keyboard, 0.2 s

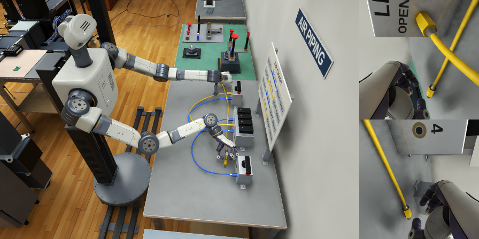R 198 1014 650, -11 71 -70, 99 1 -14, 15, tips 18 26 107, 17 68 108, 7 43 74, -9 40 66, -21 39 59. L 264 1015 1285, -4 71 71, -100 -1 -4, 15, tips 17 -26 107, 17 -68 108, 6 -43 74, -10 -40 66, -21 -39 60. Base. Camera 1895, -3 73 68, 100 4 0

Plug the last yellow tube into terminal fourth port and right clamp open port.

R> a1 f14 s3 e4 j2 L> d1 f14 w1 j1 x1
